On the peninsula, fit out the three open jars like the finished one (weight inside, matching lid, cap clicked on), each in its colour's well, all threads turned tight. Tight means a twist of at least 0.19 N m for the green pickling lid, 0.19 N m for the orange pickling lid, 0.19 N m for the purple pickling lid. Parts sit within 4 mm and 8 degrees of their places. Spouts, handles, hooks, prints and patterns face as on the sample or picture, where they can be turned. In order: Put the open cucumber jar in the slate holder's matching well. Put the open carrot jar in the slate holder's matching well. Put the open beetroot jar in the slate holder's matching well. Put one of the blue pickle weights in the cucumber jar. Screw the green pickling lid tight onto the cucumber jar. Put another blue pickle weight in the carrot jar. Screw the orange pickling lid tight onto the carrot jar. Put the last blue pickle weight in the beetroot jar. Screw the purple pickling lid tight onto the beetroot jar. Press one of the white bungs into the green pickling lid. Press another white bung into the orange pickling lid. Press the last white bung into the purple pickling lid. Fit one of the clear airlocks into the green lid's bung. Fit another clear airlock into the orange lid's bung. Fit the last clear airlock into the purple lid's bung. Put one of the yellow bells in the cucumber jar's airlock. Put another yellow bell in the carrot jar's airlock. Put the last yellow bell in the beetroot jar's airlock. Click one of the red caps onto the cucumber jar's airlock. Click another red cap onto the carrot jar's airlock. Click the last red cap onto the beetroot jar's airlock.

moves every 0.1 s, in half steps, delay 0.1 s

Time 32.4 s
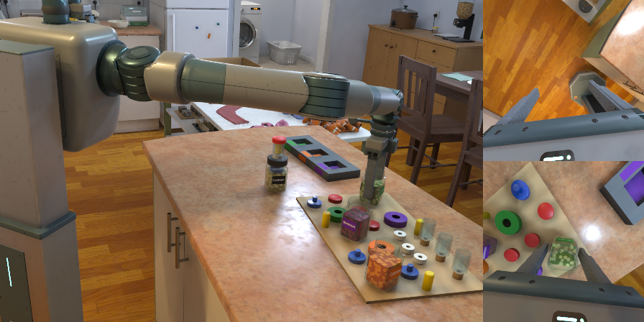C522 R601654581500600500551500586076e547568518 L359590695500600500591500459128e280507668

R497496499500500500490
R496492500500500500490
R492472511500500500490
R487450527
R474436559500494500500
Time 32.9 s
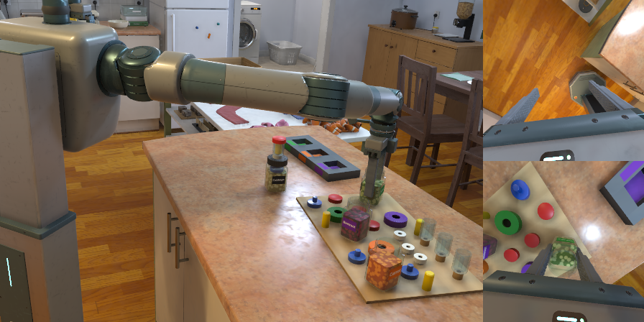C522 R601654581500600500551500586056e547569518 L359590695500600500591500459128e280507668

R463434589500488500500
R454442615500478500500
R451454625500472500500e517464588
R448466629500466500500e515462598
R446472630500464500500
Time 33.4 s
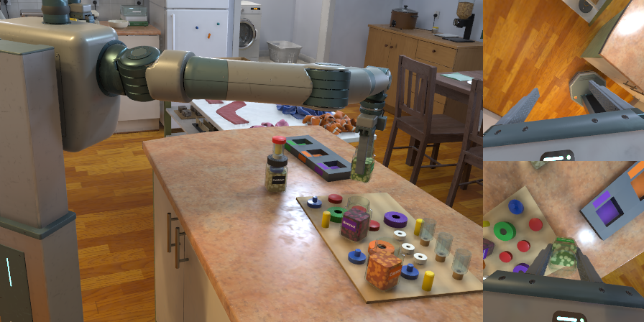C522 R595643598500600500542500591056e549564527 L359590695500600500591500459128e280507668

R447476632502464499500
R447480632502464499500
R445484633502464499500
R447488632500462500500
R445490633500462500500
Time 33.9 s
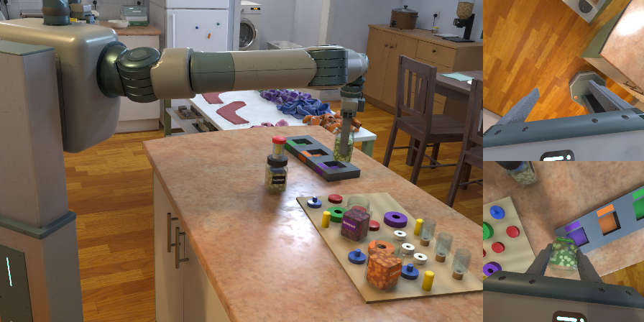C522 R585639625500600500518500598056e551558548 L359590695500600500591500459128e280507667

R446492634500464500500
R445496633502464499500
R446498634502464499500e471494630
R447502632502464499500
R447506632500464500500
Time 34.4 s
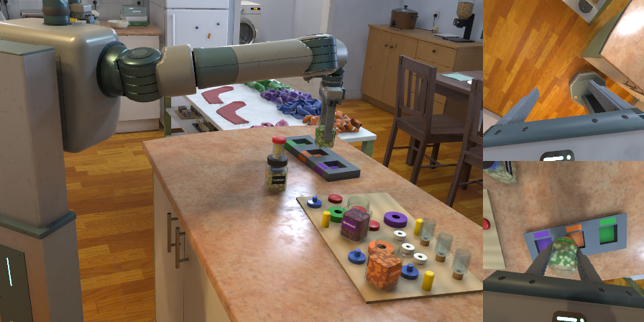C522 R575639653500600500492500600056e548556573 L359590695500600500591500459128e280507667

R446512630500464500500
R447518627502464499500
R456526609502470499500
R465532584502476499500
R479526550
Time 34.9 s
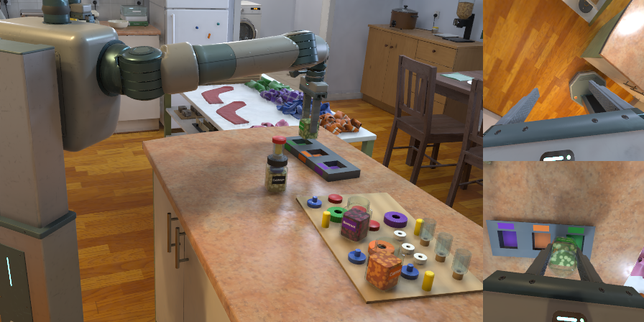C522 R566642679500600500468500595056e539559599 L359590695500600500591500459128e280507667

R489514522502492499500
hold
R497496499
hold
hold
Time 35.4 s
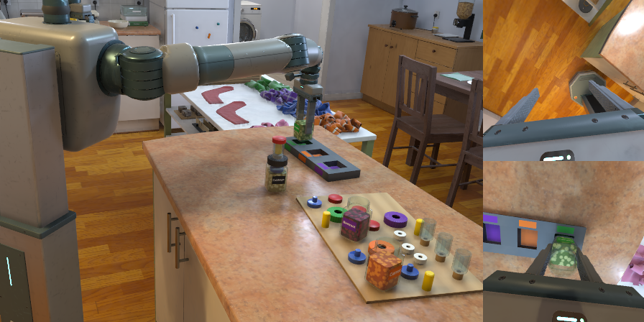C522 R563646686500600500462500592056e536562606 L359590695500600500591500459128e279507667

hold
hold
R496492497
hold
hold
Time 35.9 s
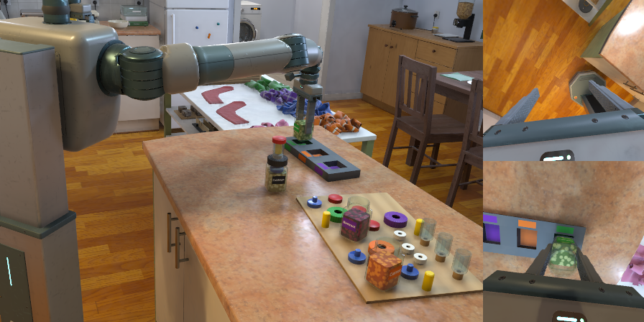C522 R563646686500600500462500592056e535562606 L359590695500600500591500459128e280507667

hold
hold
R497502495
R499508494
R499520494
R500528496
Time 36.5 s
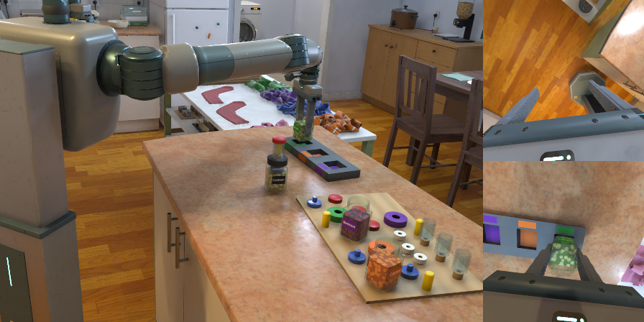C522 R563647686500600500462500592056e536563606 L359590695500600500591500459128e280507667

R498536496
R498536496
R496524497
hold
hold
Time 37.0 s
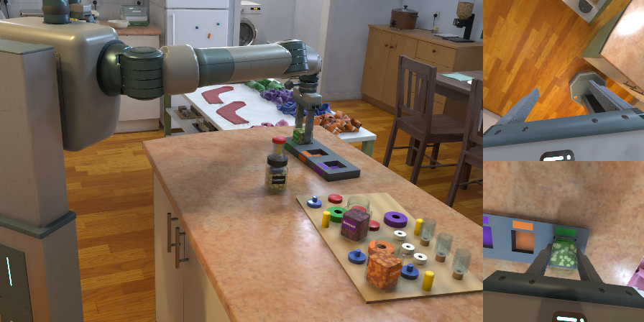C522 R563654685500600500462500592056e535567606 L359590695500600500591500459128e280507667

hold
hold
hold
R498496496500500500513
hold
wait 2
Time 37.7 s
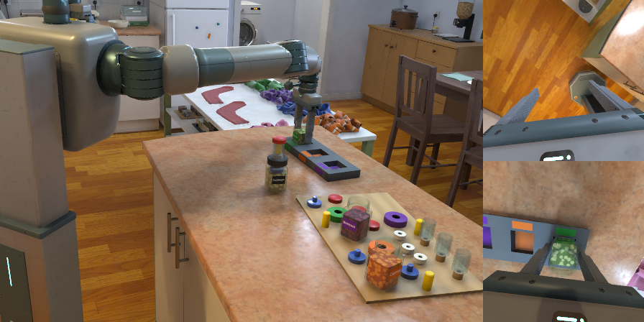C522 R563654685500600500462500592069e536567606 L359590695500600500591500459128e280507667

R499500498
hold
hold
hold
R498468496
R498434496
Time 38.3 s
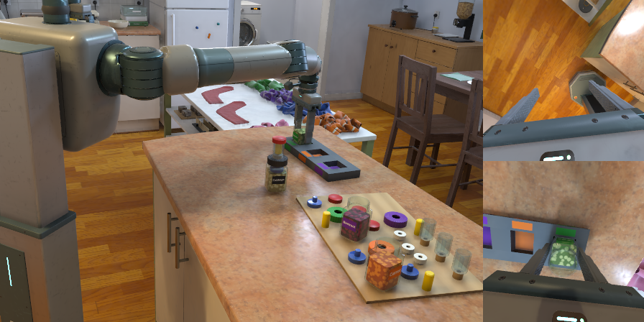C522 R563654685500600500462500592069e535567606 L359590695500600500591500459128e280507667

R499394498
R498370496e495432503
R501360488500504500500
R501364472500510500500
R506396434498518501500
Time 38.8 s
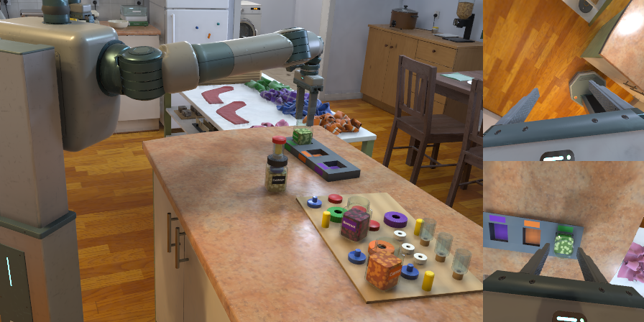C522 R563635685500600500462500592069e536556604 L359590695500600500591500459128e280507667

R511432392498524501508
R516462363498526501500
R516478349500528500500
R515488348501528502500
R513492349501528502500e537502354
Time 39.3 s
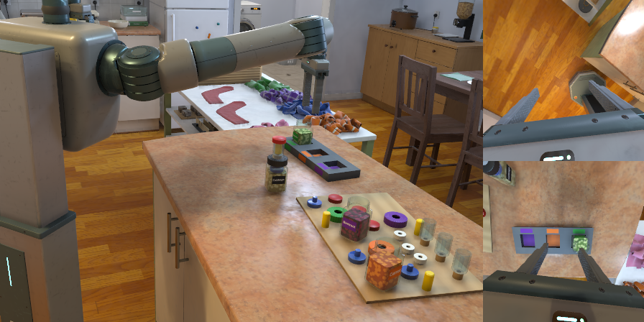C522 R565620666501600500476500597077e544547583 L359590695500600500591500459128e280507667

R515496348499528503500
R513496349498528501500
R515498348498528501500
R515500348498528501500
R515500348498528501500
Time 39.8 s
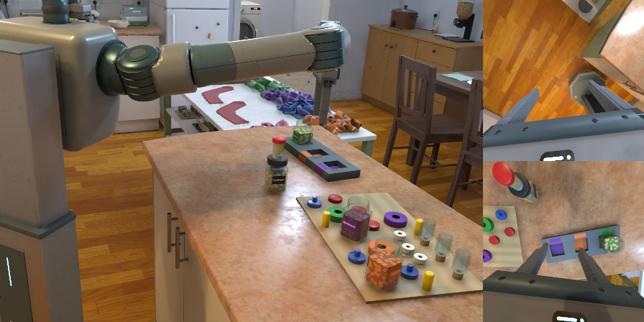C522 R568620635500600501496499600077e550550551 L359590695500600500591500459128e280507668

R513502349498528501500
R513500349498528501500
R513502349498528501500
R513502349498528501500
R515504348498528501500
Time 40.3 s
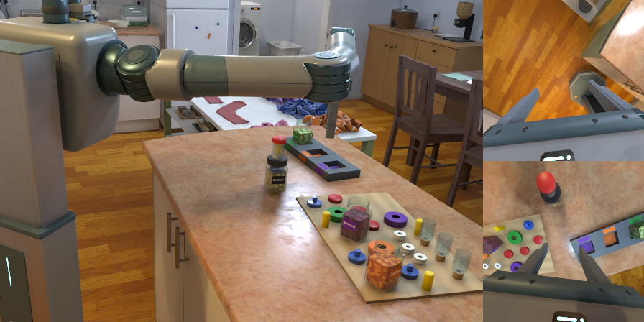C522 R571620605500600501516499599077e548561523 L359590695500600500591500459128e280507668

R513504349500528500500e458578393
R513504349500528500500e454582400
R514506350498528501500e451574406
R514508350498528501500e446558411
R513508349497528499500e440534407
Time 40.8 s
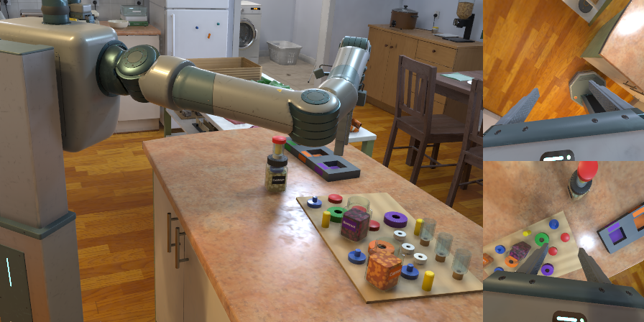C522 R575621574500600501535499594077e539577500 L359590695500600500591500459128e280507668

R513506349497528499500e437508406
R513508349497528499500e436484407
R515508348497530499500e431466407
R515508348497528499500e428452411
R514508350500528500500e427440416
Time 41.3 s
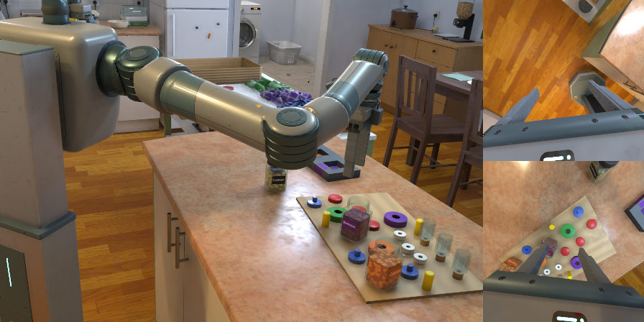C522 R578624544500600500553500585077e526580481 L359590695500600500591500459128e280507668

R516508349500528500500e431446428
R516510349499528498500
R516512349499528498500
R514516350499528498500e445500456
R513520349499528498500e451506462
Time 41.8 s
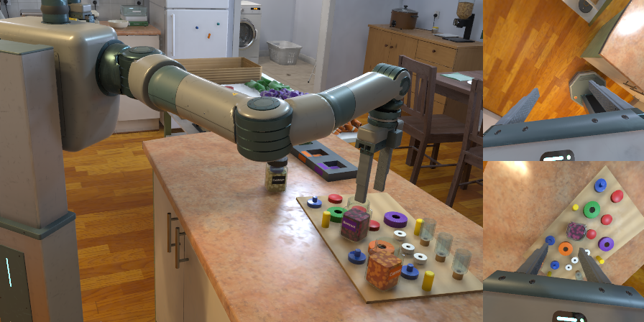C522 R581626513500600501568500573077e512571466 L359590695500600500591500459128e280507668

R513524353499528498500e459506469
R511530370499524498500e467508476
R507534397497520499500e476510483
R504526435
R500514466
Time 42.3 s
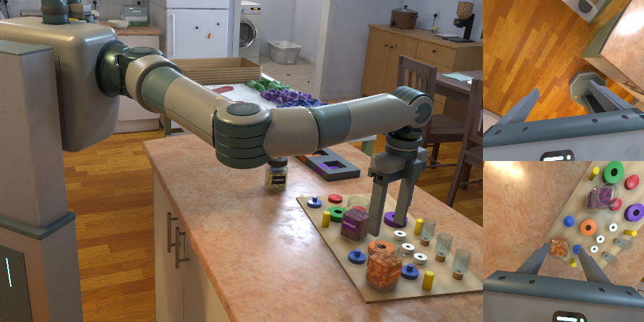C522 R584632486500600501580500559077e503572460 L359590695500600500591500459128e280507668

hold
hold
hold
hold
R498528501
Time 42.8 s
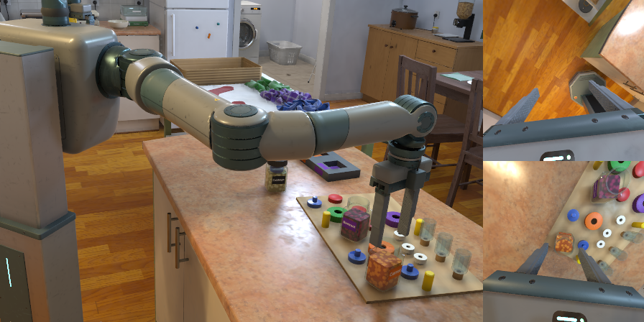C522 R584634482500600500582500557077e502573460 L359590695500600500591500459128e280508668

R500560500500502500500
R500586500e502536504
R499592498
R497580499
R497560499
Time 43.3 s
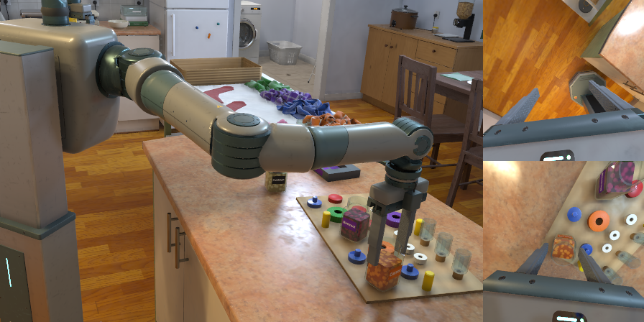C522 R584647482500600500582500557077e503577460 L359590695500600500591500459128e280507668

R496534500
hold
hold
R497498499502500499460
R499498498502500499460
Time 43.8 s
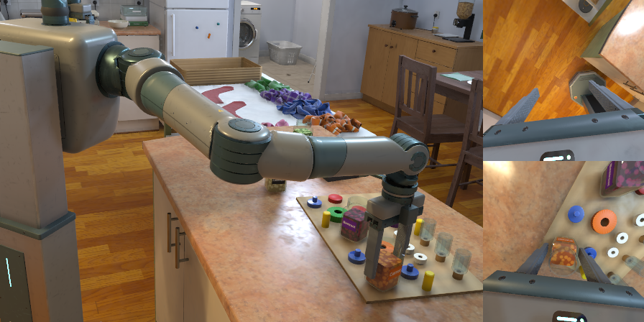C522 R584654482500600499582500557076e503580460 L359590695500600500591500459128e280507668

R499498498500500500460
R497498499500500500490
R497492499500500500490
R497468499502500499490
R497436504e498480496
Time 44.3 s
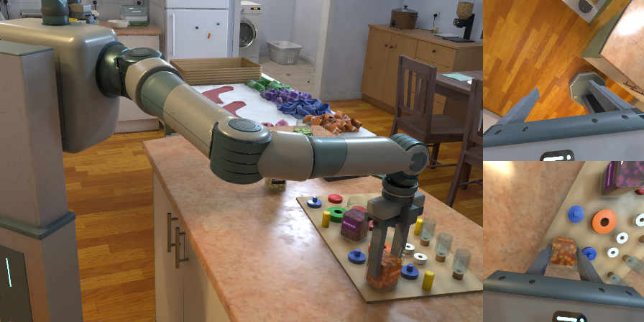C522 R584654482500600500583500556056e503580460 L359590695500600500591500459128e280507668

R496400522500494500500e502470499
R494378544500488500500e512462505
R493378576500480500500e520464512
R489392600500474500500e531466520
R489416621500470500500
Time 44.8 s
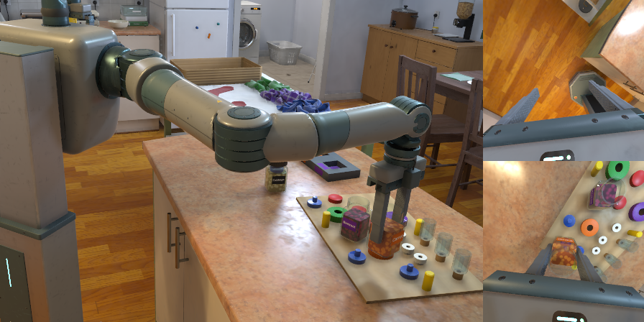C522 R584634490500600500578500562056e504574460 L359590695500600500591500459128e280508667

R488434633500468500500e545458535 Le500500500
R488452642500468500500e551458541
R486464645500468500500e556470547
R486474650501468502500e564486557
R486478650503468501500e567498562
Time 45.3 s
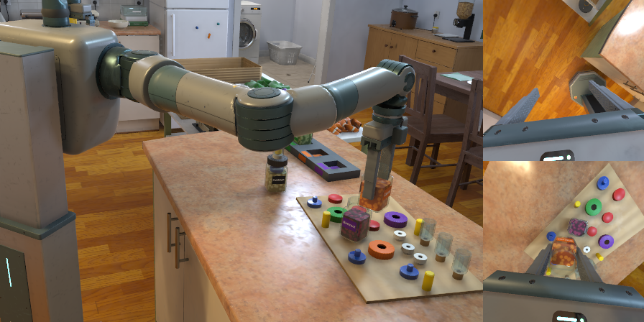C522 R582623517500600499563500578056e513567467 L359590695500600500591500459128e280508667

R486486650503468501500e567504567
R486490650502468499500
R486496650500468500500
R486498650500468500500
R486502650500468500500
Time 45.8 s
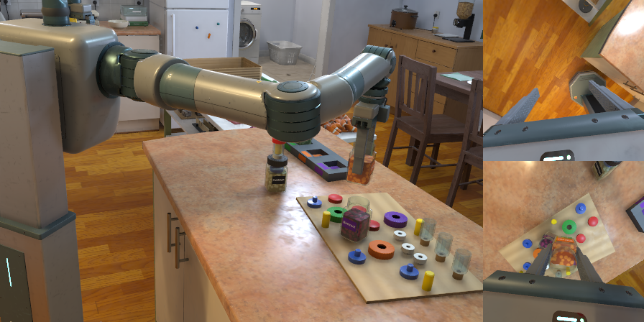C522 R581621548500600500544500590056e526566481 L359590695500600500591500459128e280507668

R486506650502468499500
R486508650502468499500
R486510650502468499500
R486514650500468500500
R486516650500468500500
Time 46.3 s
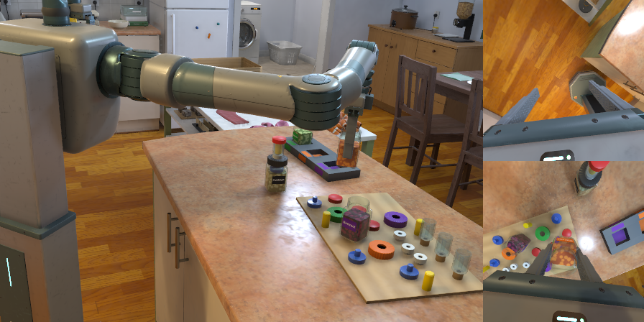C522 R579623578500600500522500597056e540567501 L359590695500600500591500459128e280507667

R485518648500468500500
R485520648502468499500e537512627 Le503500501
R487522647502468499500e530510631
R487522647502468499500e525506634
R486524645502468499500e518508637
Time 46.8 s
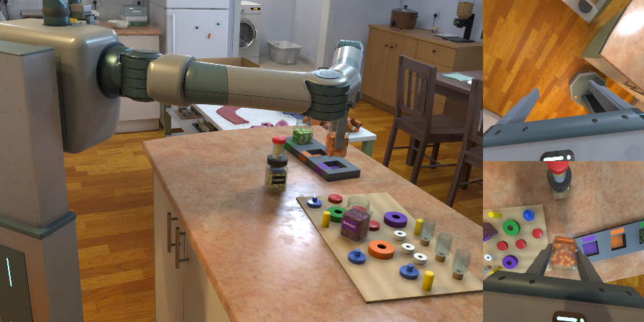C522 R577629609499600500500500600056e549570526 L359590695500600500591500459128e280507667

R486528645502468499500e511510637
R486532645502468499500
R488536644501468497500
R487538643501468497500
R487544638501468497500
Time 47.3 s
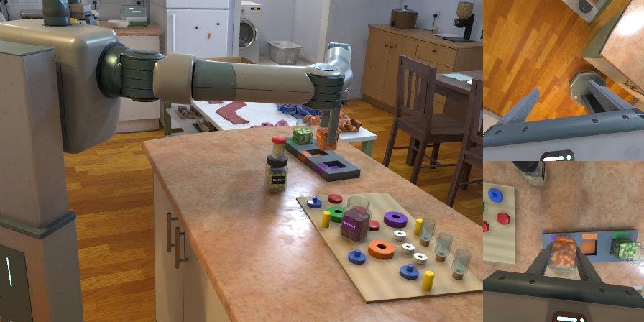C522 R575636639499600500477500597056e551572554 L359590695500600500591500459128e280507667

R488548619502472499500
R491548595502478499500
R494534557
R496516527
hold
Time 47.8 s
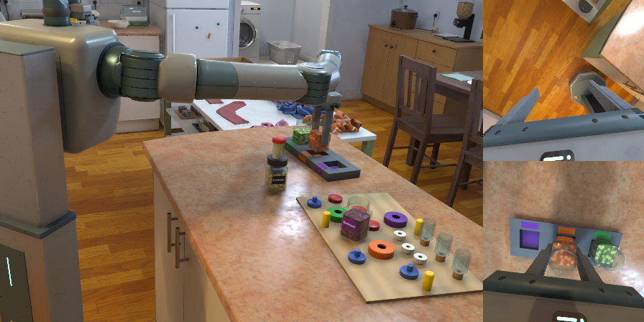C522 R574645660500600500462500593056e548576578 L359590695500600500591500459128e280507667

hold
hold
hold
R497502499
R497510499
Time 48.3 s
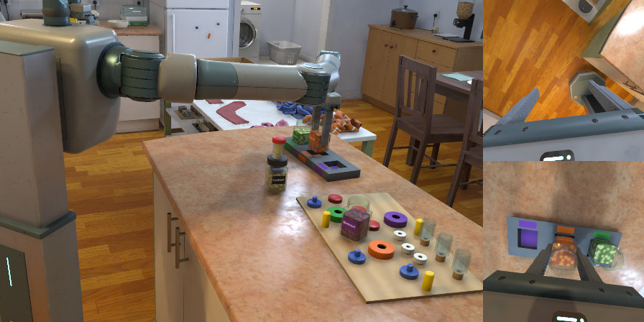C522 R574646660500600500462500592056e547577579 L359590695500600500591500459128e280508667

R498520496
R498528496
R498534496
R497534499
R497524499
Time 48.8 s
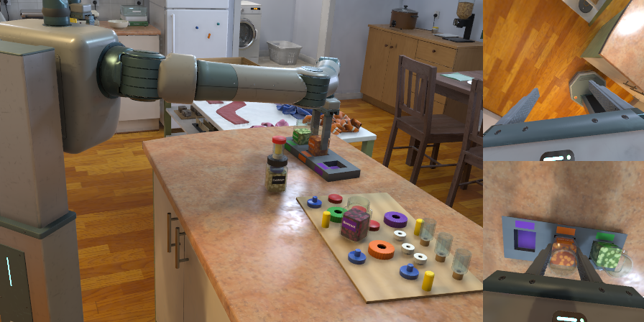C522 R574651660500600500462500592056e547579579 L359590695500600500591500459128e280508667

hold
hold
hold
hold
R499496498
hold
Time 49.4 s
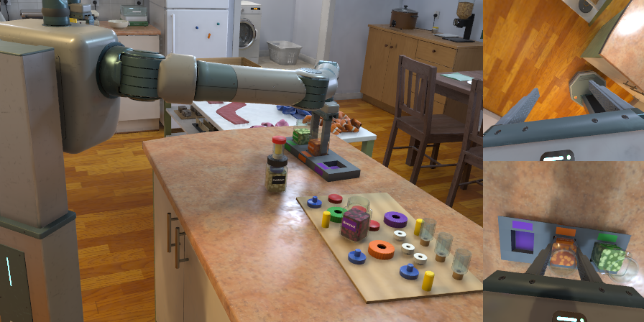C522 R574653660500600500462500592056e547580579 L359590695500600500591500459128e280508667

hold
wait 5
R497496499500500500513
R497498499
hold
hold
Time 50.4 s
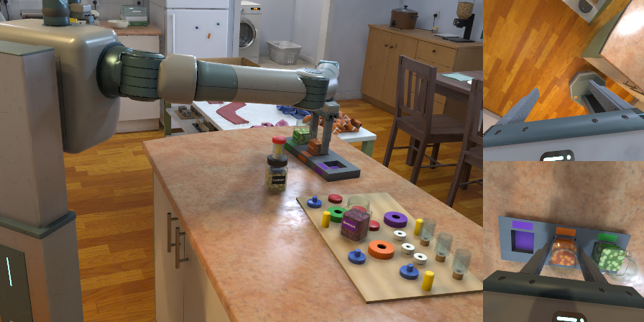C522 R574653660500600500462500592069e547580579 L359590695500600500591500459128e280508667

hold
hold
hold
R498496496
hold
R500498496
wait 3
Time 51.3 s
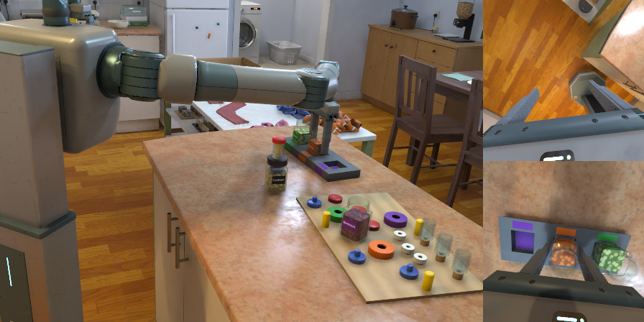C522 R574654660500600500462500592069e547580579 L359590695500600500591500459128e280508667

R497492499
R497468499
R497438499
R497400499
R496374497
R498358492500506500500
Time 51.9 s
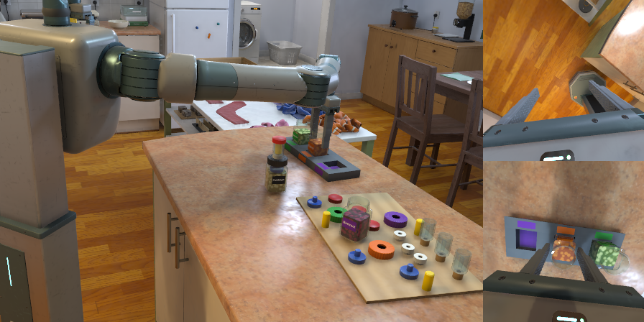C522 R574646660500600500462500592069e547577579 L359590695500600500591500459128e280508667

R499360476500512500500
R501392438500522500500
R502428397500530500508
R506462366500536500500
R507480350498538501500
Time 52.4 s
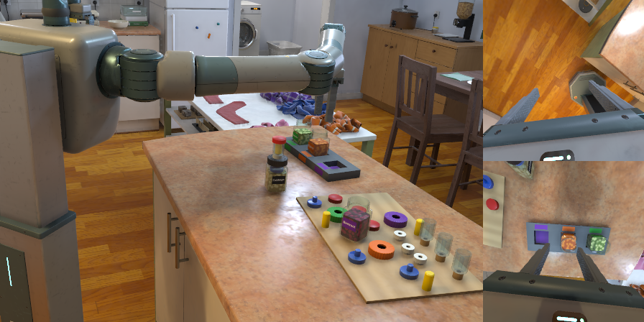C522 R574622653500600500471500596074e549568571 L359591695500600500591500459128e280508667

R507490345498538501500
R505496346498538501500
R504498349498538501500
R504500349499538503500
R504502349501538502500
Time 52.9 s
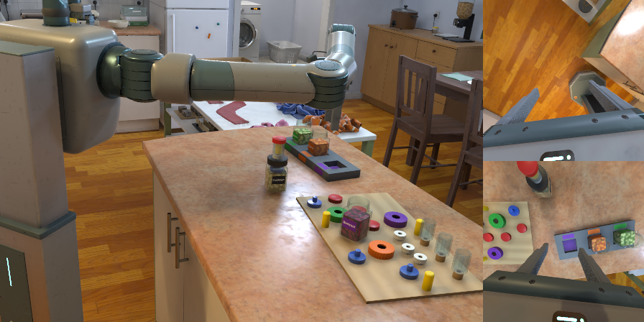C522 R575620622501600500498500600077e551569542 L359590695500600500591500459128e280508667

R503504347500538500500
R503506347500538500500
R503508347498538501500
R504510349498538501500
R504512349498538501500e449500382
